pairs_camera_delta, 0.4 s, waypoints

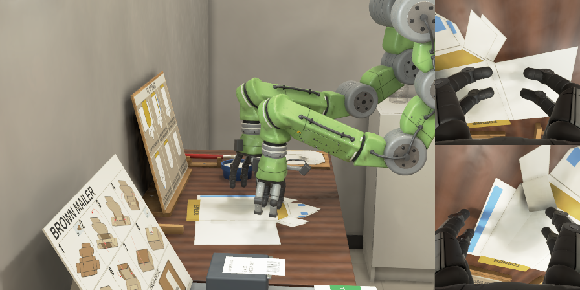R 92 116 1974, -1 99 14, 50 12 -86, 120, tips 18 -68 147, 18 68 147, -18 68 146, -18 -68 147. L 126 166 1776, -6 96 29, -24 26 -93, 43, tips 18 30 131, 18 -29 130, -18 -29 130, -18 28 130. Base. Camera 617, 0 -97 -24

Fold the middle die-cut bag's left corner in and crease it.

R: position x=-15 y=+2 z=+1 rotation rx=+1.5 ry=-16.9 rz=-4.1 grip=+1 thumb thumb_x=-1 thumb_y=+0 thumb_z=+0 index index_x=+0 index_y=-1 index_z=+1 middle middle_x=+0 middle_y=+0 middle_z=+1 ring ring_x=+0 ring_y=+0 ring_z=+0 | L: position x=+18 y=+4 z=+4 rotation rx=+0.6 ry=-16.9 rz=-3.1 grip=+1 thumb thumb_x=+0 thumb_y=+0 thumb_z=+0 index index_x=+0 index_y=-1 index_z=+0 middle middle_x=+0 middle_y=-1 middle_z=+0 ring ring_x=+0 ring_y=+1 ring_z=+0 | base forward=+0 left=+0 turn_left=+0.0
